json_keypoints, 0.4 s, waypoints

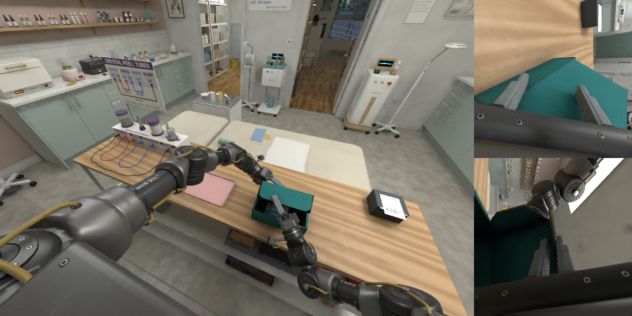R 560 56 172, 64 67 36, -49 0 87, 12. L 681 68 107, 7 -83 -55, -38 -53 75, 76. Base. Camera 128 34 735, 70 30 -65, 40 -92 0
{"right": {"points": [482.2, -25.3, 129.0, 567.5, 55.6, 158.4, 551.6, 55.5, 186.6]}, "left": {"points": [672.2, 168.0, 173.6, 662.5, 42.6, 143.6, 699.1, 94.1, 71.0]}, "base": [0.0, 0.0, 0.000]}

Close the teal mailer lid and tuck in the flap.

{"right": {"points": [478.0, -24.8, 128.0, 569.7, 55.6, 133.9, 556.1, 55.5, 176.5]}, "left": {"points": [670.7, 167.9, 173.3, 661.0, 43.7, 140.7, 698.0, 93.9, 71.5]}}
